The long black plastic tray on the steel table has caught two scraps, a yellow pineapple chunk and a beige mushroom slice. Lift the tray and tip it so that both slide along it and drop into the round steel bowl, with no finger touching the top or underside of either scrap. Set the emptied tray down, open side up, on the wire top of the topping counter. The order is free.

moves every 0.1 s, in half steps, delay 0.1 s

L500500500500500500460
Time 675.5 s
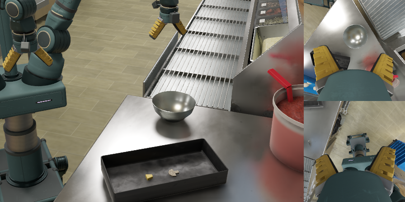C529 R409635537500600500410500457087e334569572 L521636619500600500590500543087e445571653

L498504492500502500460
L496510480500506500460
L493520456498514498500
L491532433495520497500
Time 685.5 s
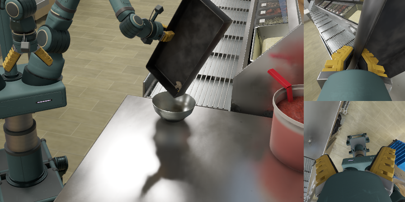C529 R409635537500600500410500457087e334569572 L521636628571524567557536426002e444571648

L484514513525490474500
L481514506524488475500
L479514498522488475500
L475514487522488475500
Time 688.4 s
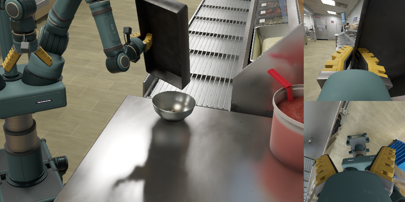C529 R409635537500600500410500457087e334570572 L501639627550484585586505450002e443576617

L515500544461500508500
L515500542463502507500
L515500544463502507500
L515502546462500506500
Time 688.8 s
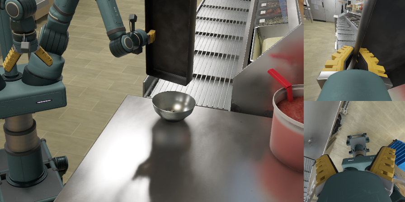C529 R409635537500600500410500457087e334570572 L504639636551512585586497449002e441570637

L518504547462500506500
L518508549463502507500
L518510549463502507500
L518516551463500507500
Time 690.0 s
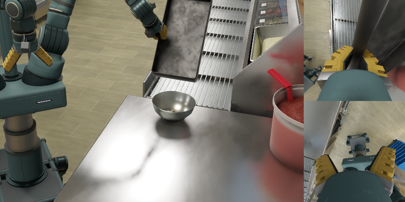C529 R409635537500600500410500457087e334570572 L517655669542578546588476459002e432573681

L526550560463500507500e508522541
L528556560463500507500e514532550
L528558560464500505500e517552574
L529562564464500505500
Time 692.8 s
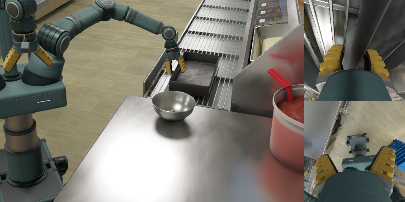C529 R409635537500600500410500457087e334569572 L540716714525594476593471480047e448642725

L497454505
L495432507
L491414508
L489406508
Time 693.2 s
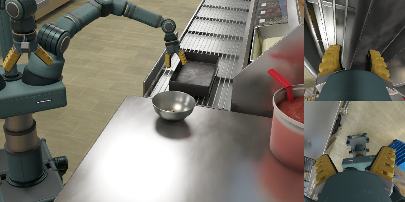C529 R409635537500600500410500457087e334569572 L539703716525594476593470480056e445635726

L489410508
L491424508
L493444507
L497464505
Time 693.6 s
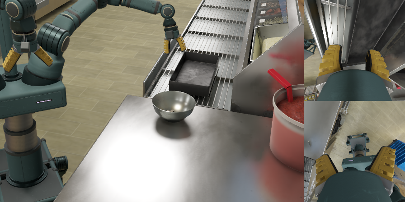C529 R409635537500600500410500457087e334569572 L537687717525594476593470480056e442626725

L499484504
hold
hold
hold
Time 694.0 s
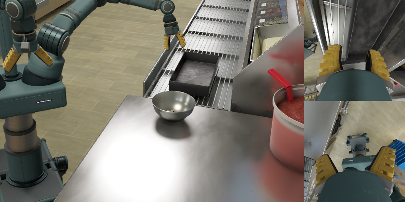C529 R409635537500600500410500457087e334569572 L536685718525594476594471480056e441625725

hold
hold
hold
hold
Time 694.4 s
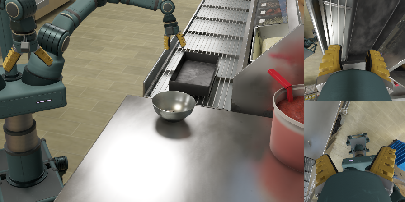C529 R409635537500600500410500457087e334569572 L536685718524594476593471480056e441625725

hold
hold
hold
hold
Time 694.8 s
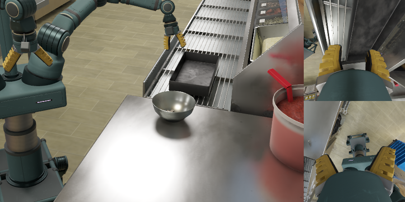C529 R409635537500600500410500457087e334569572 L536685718525594476593471480056e441625725

done
